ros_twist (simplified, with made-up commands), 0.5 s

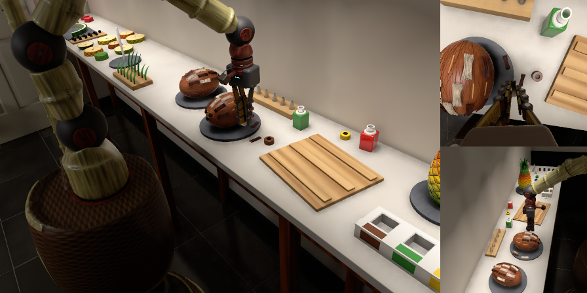R 509 -14 928, 1 1 -100, 37 -93 0, 11. Base. Camera 40 -921 1510, 31 77 -55, 89 -44 -11

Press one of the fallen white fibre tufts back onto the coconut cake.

twist: {linear: {x: 0.012, y: -0.098, z: 0.034}, angular: {x: -0.01, y: 0.00, z: 0.70}}
gripper: {position: 0.008}
cmd_vel: {linear: {x: 0.000, y: 0.000}, angular: {z: 0.000}}
